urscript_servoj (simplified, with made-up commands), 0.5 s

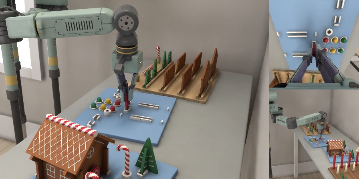R joints 81 95 -82 103 -77 94 108, 659 -214 70, -1 12 -99, -100 -10 0, 7. Torso joints 617. Base. Camera 1005 -1017 474, -34 85 -40, 92 39 3
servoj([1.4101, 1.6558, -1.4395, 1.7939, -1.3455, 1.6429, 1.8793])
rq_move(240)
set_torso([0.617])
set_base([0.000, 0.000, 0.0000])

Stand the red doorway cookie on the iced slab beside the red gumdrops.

servoj([1.4025, 1.6524, -1.4528, 1.7902, -1.3511, 1.6428, 1.8816])
rq_move(239)
